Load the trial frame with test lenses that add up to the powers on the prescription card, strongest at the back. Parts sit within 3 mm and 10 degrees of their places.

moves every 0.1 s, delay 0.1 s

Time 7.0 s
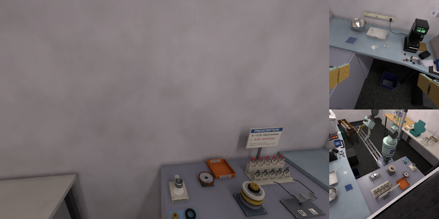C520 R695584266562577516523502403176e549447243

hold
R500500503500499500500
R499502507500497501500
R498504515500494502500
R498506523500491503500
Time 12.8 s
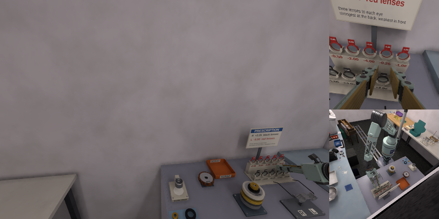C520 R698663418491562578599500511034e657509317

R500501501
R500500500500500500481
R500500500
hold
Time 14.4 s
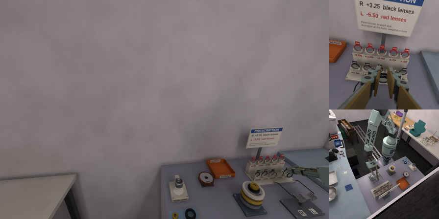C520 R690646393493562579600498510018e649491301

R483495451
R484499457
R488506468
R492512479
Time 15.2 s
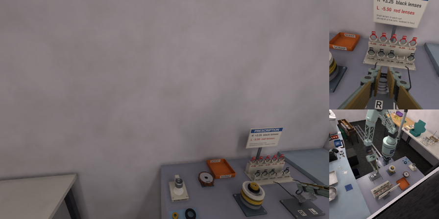C520 R682649371491562578599500511018e650487287

hold
hold
R499502500
R499504499
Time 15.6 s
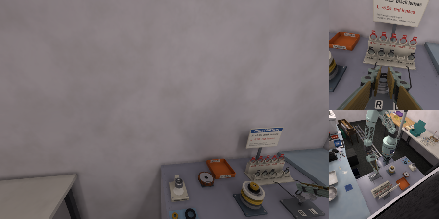C520 R682650371491562578599500511018e651487287

R500505499
R501506499
R500506500
R500506501
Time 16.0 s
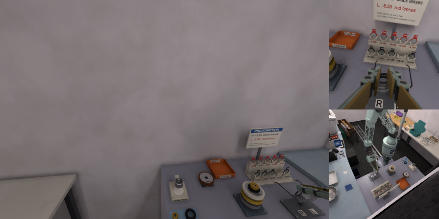C520 R682652371491562578599500511018e652488288

R500506500
R500506500
R500505500
R500503500
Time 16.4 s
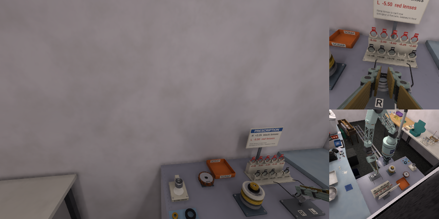C520 R682654371491562578599500511018e654490289

hold
hold
R500500500
hold
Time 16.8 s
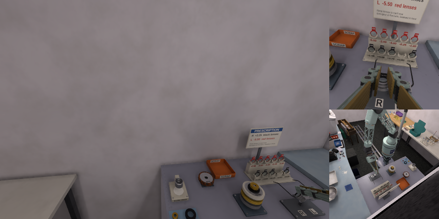C520 R682654371491562578599500511018e654491289

hold
hold
R500500500501500500516
hold
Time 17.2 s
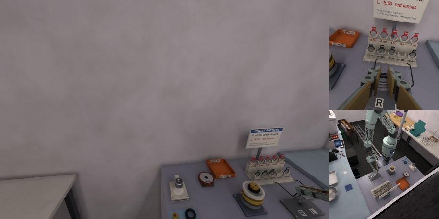C520 R682654371491562578599500511018e654490289

hold
hold
hold
hold
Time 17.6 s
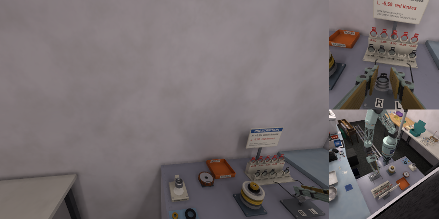C520 R682654371491562578599500511034e654491289

R500498500
R500493500499500500500
R498487502
R492484510
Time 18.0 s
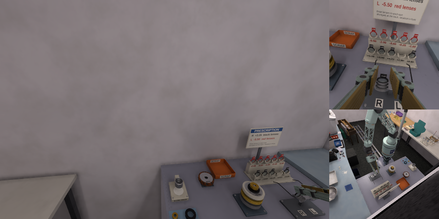C520 R682653371491562578599500511034e653490289

R485487521
R477493533
R472500541
R470505545499500500500
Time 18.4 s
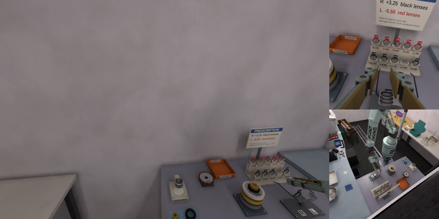C520 R675648381491563577599500511034e646485293

R470509546
R473513545499500500500
R477516542
R482516535
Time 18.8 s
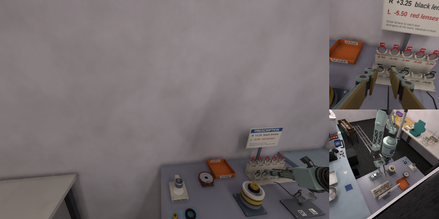C520 R663652399491564576599500512034e639487307

R487515527
R493512518
R497509511
R500504504
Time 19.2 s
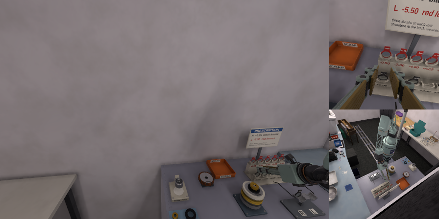C520 R659658410491564576599500512034e637492318

hold
hold
R499504502
R499507505
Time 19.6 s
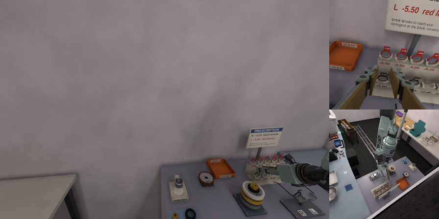C520 R659659410491564576599500511034e638493320

R499510508
R499509508
R500507506
R500504503
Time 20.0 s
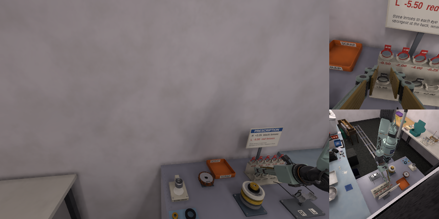C520 R658663413491564576599500512034e639496323

R500502501
hold
hold
R500500499499500500480
